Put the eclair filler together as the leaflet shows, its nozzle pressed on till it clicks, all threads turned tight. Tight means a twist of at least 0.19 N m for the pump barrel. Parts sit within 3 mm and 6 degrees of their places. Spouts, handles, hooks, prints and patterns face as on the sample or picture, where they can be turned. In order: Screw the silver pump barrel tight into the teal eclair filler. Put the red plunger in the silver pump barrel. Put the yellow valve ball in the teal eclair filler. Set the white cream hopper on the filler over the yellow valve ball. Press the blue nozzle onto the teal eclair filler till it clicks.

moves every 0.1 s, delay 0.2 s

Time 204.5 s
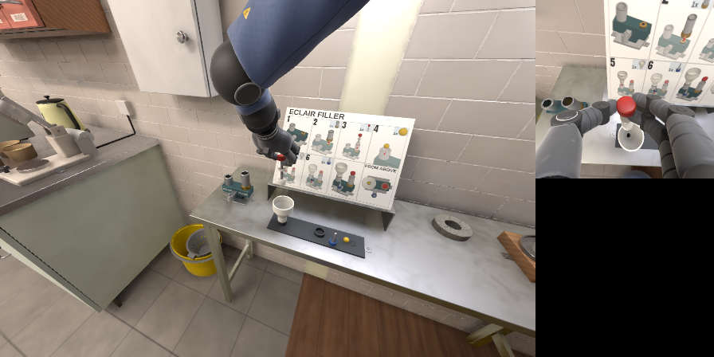C535 R510574388522575562594500467016t500479675i515520678m485515676e567441301

R458503528504482501500e502515520
R459508528505482500500e500518524
R461511526505483500500e498519525
R463512524505484500500e498519525
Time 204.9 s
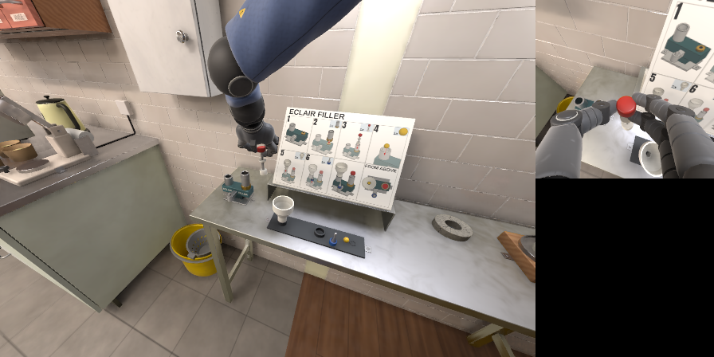C535 R492574400505573569600501492016t500479675i515520678m485515676e568444306

R470511518505487500500m500487495e498517521
R479508512504491501500e499513516
R488505506502495501500e501509510
Re502506506
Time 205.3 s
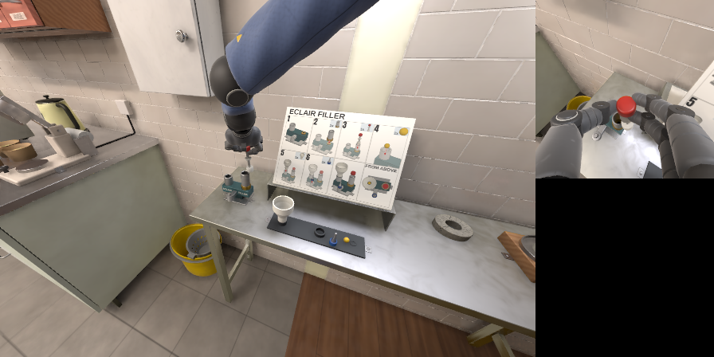C535 R478578410491568573599499513016t500479675i515520678m485515676e565451315

hold
hold
hold
hold
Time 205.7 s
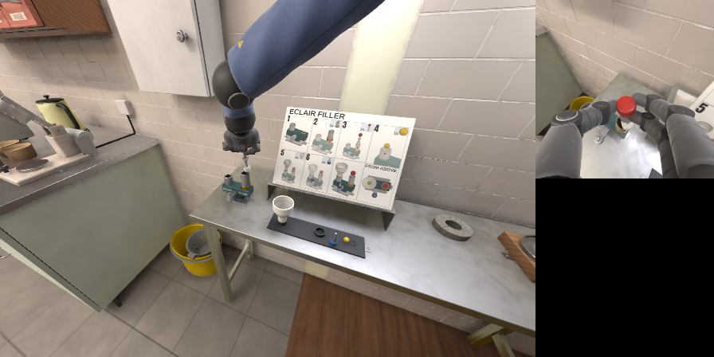C535 R476579411489567573599500515016t500479675i515520678m485515676e565453317

R498500499502500501500
R498501499503500503500
R498504499503500505500
R498505499504499506500
R498506499503499505500
